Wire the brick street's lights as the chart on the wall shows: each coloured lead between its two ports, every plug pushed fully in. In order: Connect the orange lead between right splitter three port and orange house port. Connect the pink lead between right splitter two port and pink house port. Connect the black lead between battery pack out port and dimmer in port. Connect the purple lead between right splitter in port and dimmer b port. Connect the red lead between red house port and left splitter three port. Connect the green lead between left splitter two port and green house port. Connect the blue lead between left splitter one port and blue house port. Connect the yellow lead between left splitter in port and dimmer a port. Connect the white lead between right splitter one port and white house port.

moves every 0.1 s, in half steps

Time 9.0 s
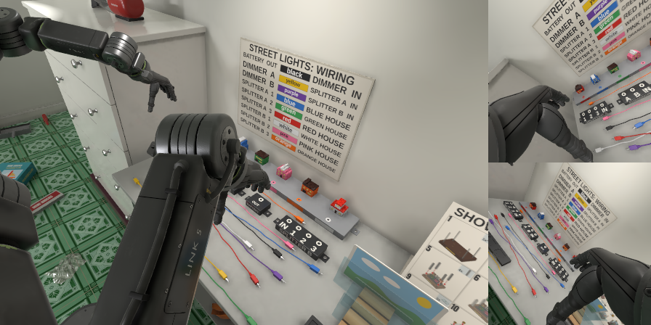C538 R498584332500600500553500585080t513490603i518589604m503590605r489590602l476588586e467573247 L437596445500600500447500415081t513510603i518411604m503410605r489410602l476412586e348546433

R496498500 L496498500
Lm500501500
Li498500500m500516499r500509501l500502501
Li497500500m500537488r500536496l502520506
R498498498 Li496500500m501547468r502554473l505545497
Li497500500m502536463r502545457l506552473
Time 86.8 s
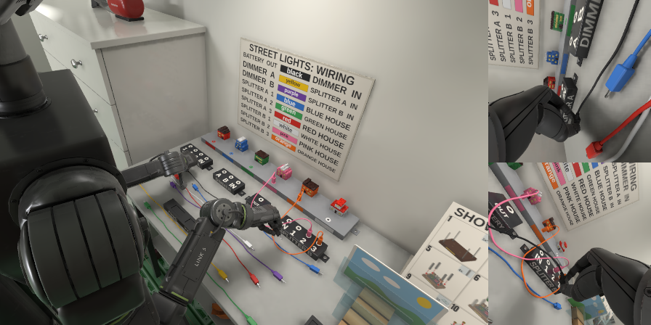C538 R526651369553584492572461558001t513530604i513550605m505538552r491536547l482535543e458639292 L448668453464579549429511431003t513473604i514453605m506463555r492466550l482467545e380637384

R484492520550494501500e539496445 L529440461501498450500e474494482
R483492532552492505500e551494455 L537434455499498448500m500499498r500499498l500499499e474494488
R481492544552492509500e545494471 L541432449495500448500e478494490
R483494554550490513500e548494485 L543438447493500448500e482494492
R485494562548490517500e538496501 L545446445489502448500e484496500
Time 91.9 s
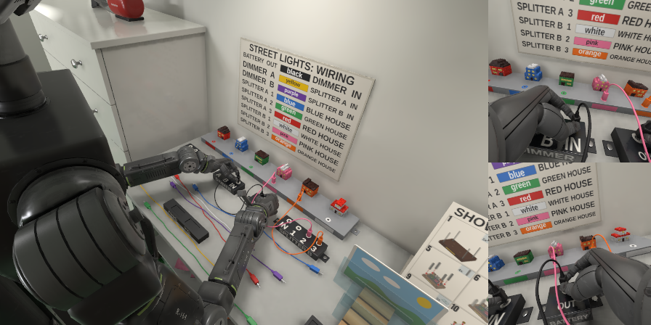C538 R520663412478556580594489533000t514532604i514550605m505537553r491536547l482535543e482635299 L498663436569567474463502407001t514471603i514453605m506462553r492464547l482465543e389637397

R498514500
R498514500 L500514498
R498516500 L500516498
R498516500t502528485m500501499r500500499 L500516498
R498516502 L500518498
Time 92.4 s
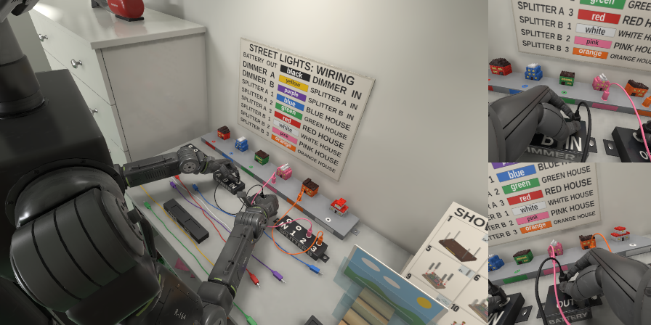C538 R520664412478556580594489533000t515533604i514550605m505538553r491536547l482535543e482635299 L498664436570567474463502407001t515471603i514453605m506462553r492464547l482465543e389637397

R498518502 L500518498
R498518502498500502500 L502520498
R498520502 L502516498
Rt500527486i506469483
R498512500
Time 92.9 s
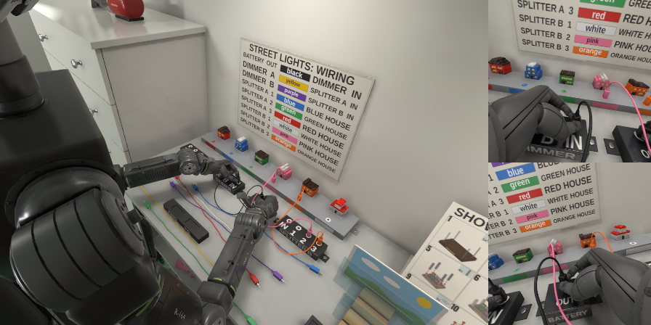C538 R520665412478556580594489533000t515533603i514550605m505538552r491536547l482535543e482636300 L498665436570567474463502407001t516471603i514453605m506462553r492464547l482465543e389637397

hold
hold
R498504500500500500500t499521490i504476488 L500506498500500502500t500478491i505523488
R498498500t499507497i501491497 L498500498500500500500t499492498i501508497
R500496500t500499500i500501500 L498498498t500501500i500499500
Rt500499500 L498498498t500501500i500499500
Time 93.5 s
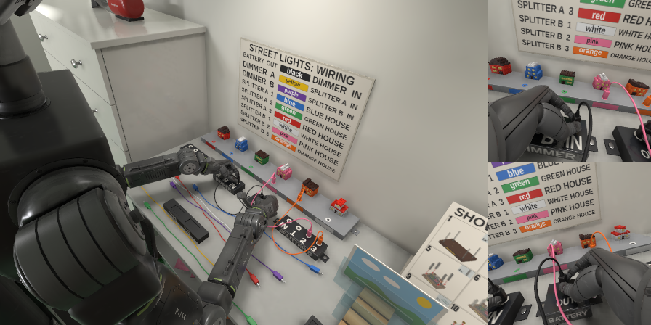C538 R520665412478556580594489533001t515531604i514551606m505538552r491536547l482535543e481636299 L498665436570567474463502407003t515472604i513452605m506462553r492464547l482465543e389637397

Rt501499500i500502500 Lt500501500i500498500
R498496498t500499500i500502500 Lt500502500i500498500
Rt500494500i500505500m500500501r500499501l500500501 Lt500505500i500494500m500500501r500501501l500501501
Rt498491500i499505500m500499505r500500503l500500502 Lt498507500i499493500m500500502r500500503
Rt498493501i499503500m500498506r500499504l500499503 Lt498504500m500501506r500502505l500501503
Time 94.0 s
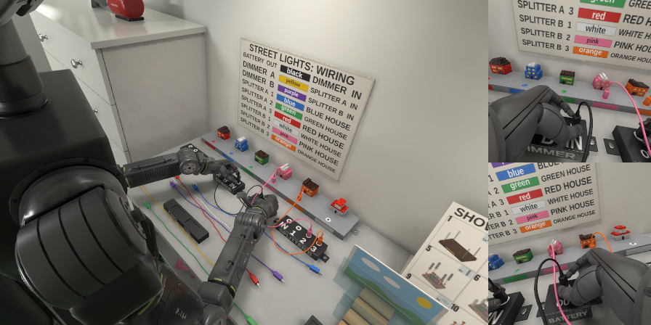C538 R520664412478556580594489533011t515524604i513557606m505537555r491536549l481535544e481636299 L498664436570567474463502407013t515478604i513445605m506462554r492464549l482466543e389637397

Rm500499506r500497504l501498505 Lm500503505r500501503l500501503
R500496498t499498500m500500505r500498504 L498496500t499501500i500498500m500501506r500502503l500501505
R500484494t499499500m500500504l500500502 L496488500m500499503r500501503
R502464490m500500502l500500501 L492476502m499499503l500501503
R504428482502500500500m500500502r500500502l500500501e522494474 L486452502l500500501
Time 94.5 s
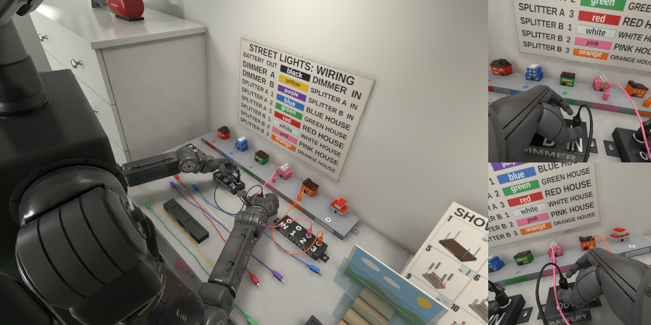C538 R520661411478556580594489533014t513521605i513558606m506536561r491534553l482533549e482636298 L497662436570567474463502407015t513480604i513442605m505463561r492467554l482467549e388637397

R504398478e529492469 L482430504r500500502l500500501e482492522
R502390480502504492500e518496478 L482412502m500500501
R500404486500508480500r500500501 L482410500
R498436490497512468500 L482430498
R498464490495516460500 L480456496502500500500
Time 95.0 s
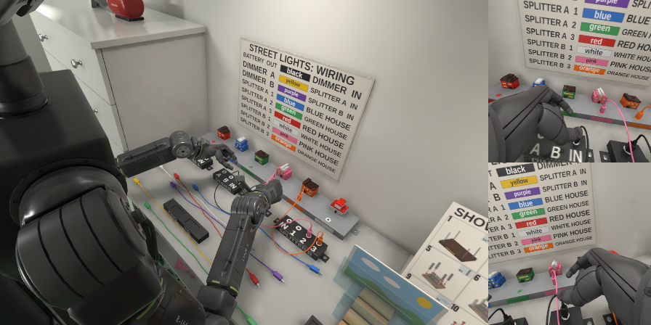C538 R521645408485557581593481530014t513521605i513558606m506537563r491533555l482533549e483636295 L494648437570567474463502407015t513480604i513441605m505464562r492467556l482467550e385635401

R494484482493520456500e428518507 L474480496504500500500
R487494470491522454500e432516495 L468490497510500500500
R475498456487522454500e442512477 L460496499518498500500
R467500443483522454500e453508461 L454496499528496499500
R461498431481524456500e467504447 L448500499536494501500
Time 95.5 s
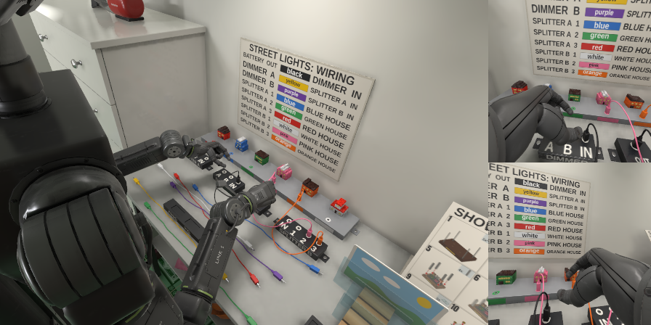C538 R519643401518564575586453519014t513521605i513558606m506537563r491533555l482533549e471638292 L487646437570569482464512407015t513480604i513441605m505464562r492467556l482467550e379634398

R457498423479524456500e465502443 L442498497544492503500
R456498415475524460500e459500441 L436498497548490507500
R458498413471522463500 L434498497550488511500
R460500409467522467500 L432500499548486515500
R462500409465522469500 L434500499548486519500
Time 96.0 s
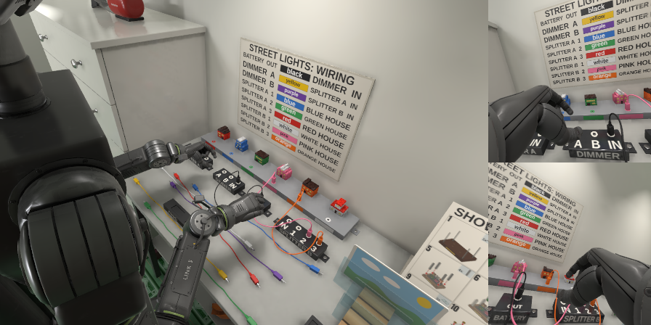C538 R512643386543567560575436517014t513521605i513558606m506537563r491533555l482533549e463638281 L475646438566574507469537412015t513480604i513441605m505464562r492467556l482467550e370634386

R466500413463522473500 L434500499546486523500
R474500418460520475500 L434500499545486527500e469486439
R485500428458518479500 L434498499541486529500e465482457
R497502440456518483500 L434500499539486533500e463480473
R511502452454516487500 L436500499535486535500e466482477
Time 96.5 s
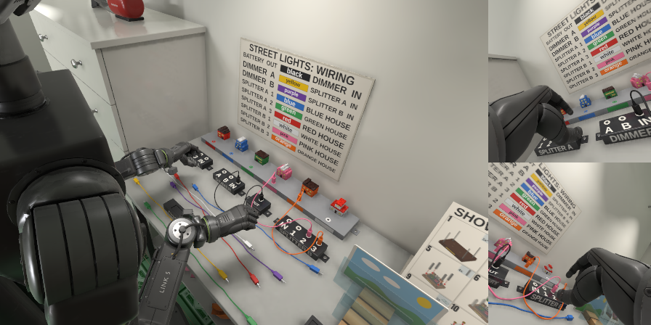C538 R509643368563571532566430527014t513521605i513558606m506537563r491533555l482533549e456637273 L460646439548579538467557424015t513480604i513441605m505464562r492467556l482467550e363631374

R521502462452516491500 L438500499533486539500e468482489
R529500467450514495500 L440498497529486541500e472482493
R533502469450512499500 L444500493525488546500
R535508469450508503500 L448500491521490548500
R537516467450506505500e504504518 L454504485517490550500
